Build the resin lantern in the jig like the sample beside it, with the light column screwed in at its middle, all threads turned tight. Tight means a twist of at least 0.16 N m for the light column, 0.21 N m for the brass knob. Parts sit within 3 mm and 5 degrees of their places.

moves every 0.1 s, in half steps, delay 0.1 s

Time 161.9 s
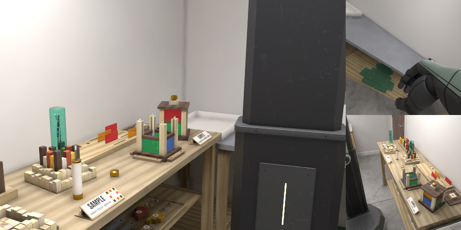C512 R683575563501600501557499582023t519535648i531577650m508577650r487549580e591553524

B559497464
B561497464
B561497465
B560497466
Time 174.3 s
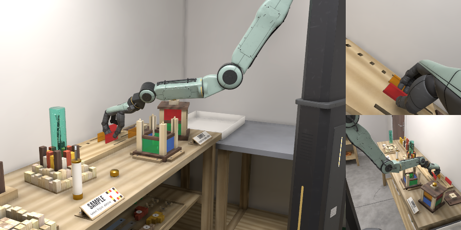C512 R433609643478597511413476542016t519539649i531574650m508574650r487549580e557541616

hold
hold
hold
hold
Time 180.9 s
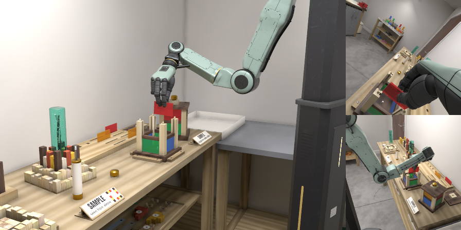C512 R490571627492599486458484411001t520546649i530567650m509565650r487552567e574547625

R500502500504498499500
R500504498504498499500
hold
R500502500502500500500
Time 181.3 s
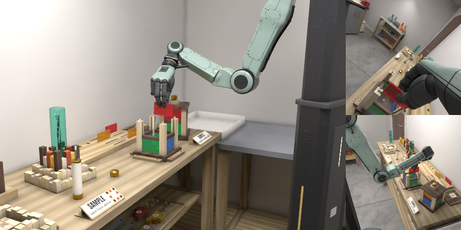C512 R490572627493599488460487409001t520546649i530567650m509565650r487552567e573547625

R500506500504500499500
R500508500
R502510500
R502510500
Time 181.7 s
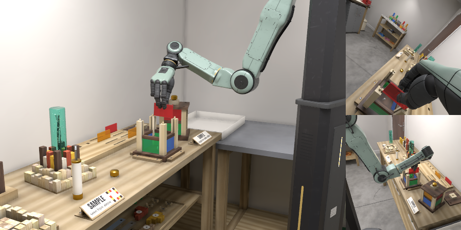C512 R490574627494599490460488409001t520546649i530567650m509565650r487552567e574547625

R500510500
hold
hold
hold
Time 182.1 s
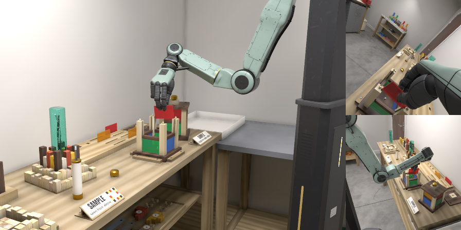C512 R490575627494599490460488409001t520546649i530567650m509565650r487552567e574547625

hold
R500490500
R500482500
R500478500
R500478500
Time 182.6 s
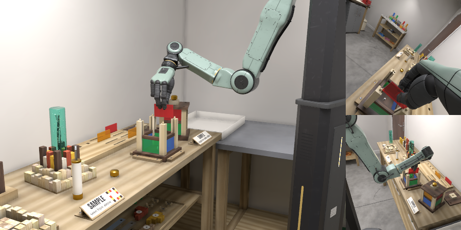C512 R490573627494599490460488409001t520546649i530567650m509565650r487552567e573547625

R500486500t500518493i499493497
hold
hold
hold
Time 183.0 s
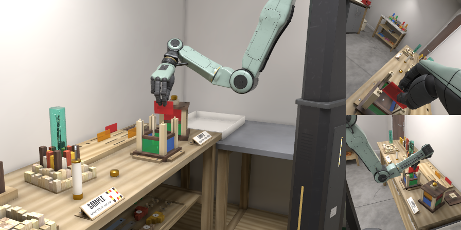C512 R490570627494599490460488409001t520546649i530567650m509565650r487552567e573547625

R500502500502498502500
R500504500502496502500
R502506498502496502500
R500504498505498503500
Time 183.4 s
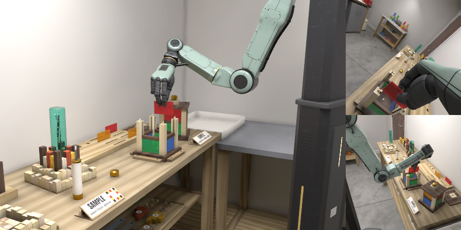C512 R490571627493599491462489408001t520546649i530567650m509565650r487552567e573547625

R500504500505498503500
R502506500505498503500
R502508498505498503500
R500508498502498502500
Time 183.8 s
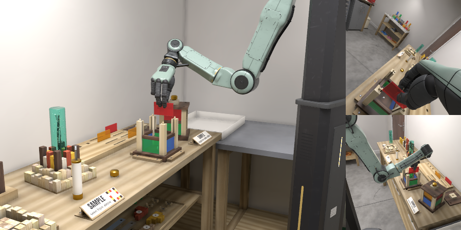C512 R490572627491599495463492407001t520546649i530567650m509565650r487552567e574548624

R500506500
hold
Rt499517494m498489494
hold
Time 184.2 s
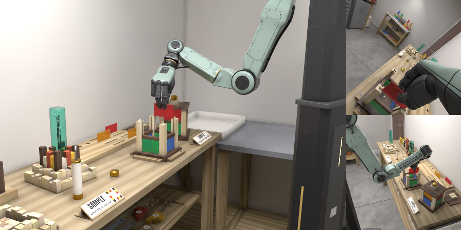C512 R490573627491599495464492407001t520546649i530567650m509565650r487552567e574548624

hold
R500504500
R500508498
R500508498
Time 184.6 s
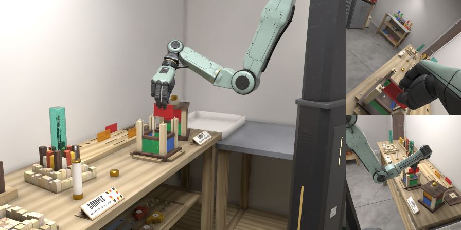C512 R490574627491599495464492407001t519546649i530567650m508565649r487552567e574548624

R500508500
hold
hold
hold
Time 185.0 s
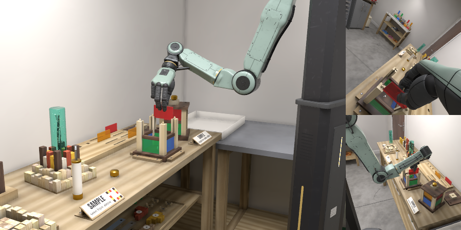C512 R490575626491599495464492407001t519546649i530567650m508565649r487552567e575548623

R500518500502500498500
R500538498
R500548498502500498500
R500546500
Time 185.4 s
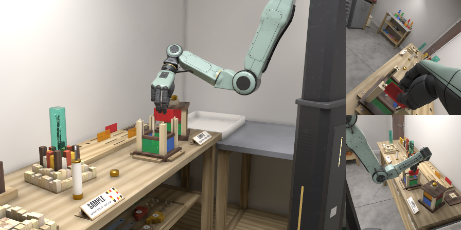C512 R490581626492600496464493407001t519546649i530567650m508565649r487552567e575548623

R500536500
R502524502
hold
R500502500
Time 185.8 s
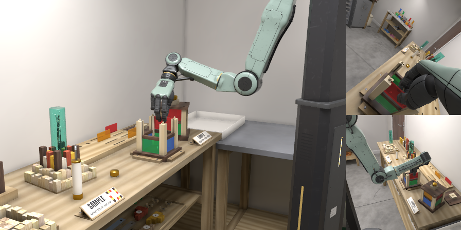C512 R490588626493600496464494407001t519546649i530567650m508565649r487552567e577549622

Rt498517494i499494498
hold
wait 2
Rt499513495i500495498m500492496
Rt500504499i500498500m500497499
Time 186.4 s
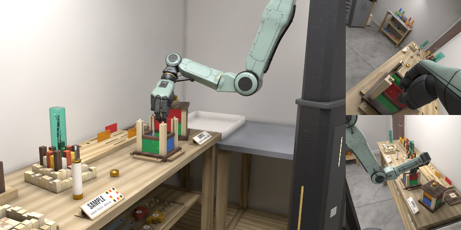C512 R490588626492600496464494407001t519546649i531567650m508565649r487552567e577549622

Rt500499500i500501500m499500500
Rm499501500
Ri500501500m500501500
Rt500500499i500501500m500501500
Rt500497500i500504500m500503500
Rt500493500i500506500m500508500r500499503
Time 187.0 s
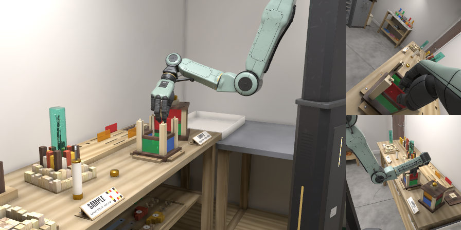C512 R490588626492600496464494407006t519543649i531569650m507567650r487552567e577549622

Rt500494500r500499506
Rt500497500i500502500m501504500r500499506
Rr500499507
Rt500501500r500499505
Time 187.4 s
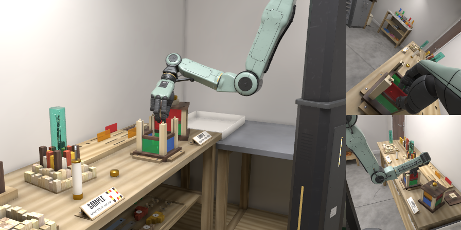C512 R490588626492600496464494407017t519538649i531574650m508574650r487550574e577549622

Rr500498505
hold
hold
R500476500
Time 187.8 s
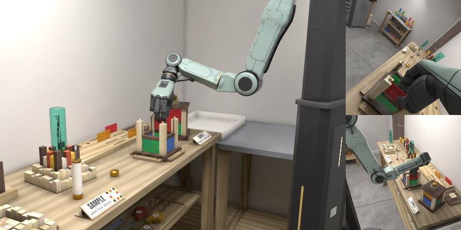C512 R490588626492600496464494407016t519539649i531574650m508574650r487548579e577549622

R500450500
R497432503498510500500
R494424508496520501500
R480430519494526501500
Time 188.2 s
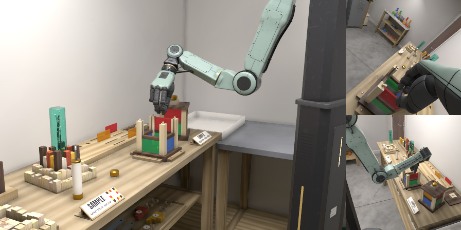C512 R489574627491600496457492410016t519539649i531574650m508574650r487548579e575548623

R465444528494530501500
R452470540496534501500
R443496548496536501500
R443512548495534503500
